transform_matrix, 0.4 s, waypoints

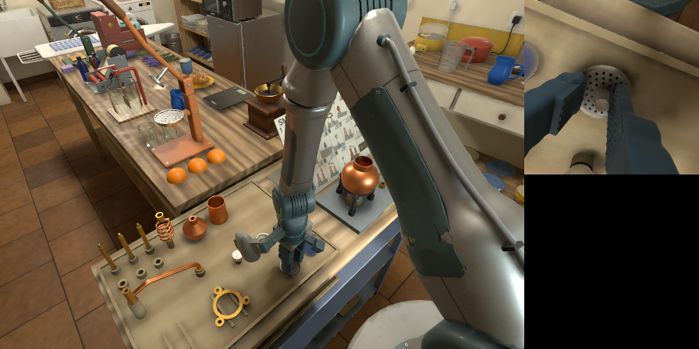R 402 -123 35, 0 2 -100, 5 100 2, 25. Base. Camera 148 234 738, 52 -55 -66, -74 -67 -3
matrix: -0.999 0.047 -0.002 0.402 0.047 0.999 0.019 -0.123 0.002 0.019 -1.000 0.035; gripper: 0.025
base: 0.000 0.000 0.000

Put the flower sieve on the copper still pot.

matrix: -0.999 0.047 0.001 0.402 0.047 0.999 0.013 -0.126 0.000 0.013 -1.000 0.033
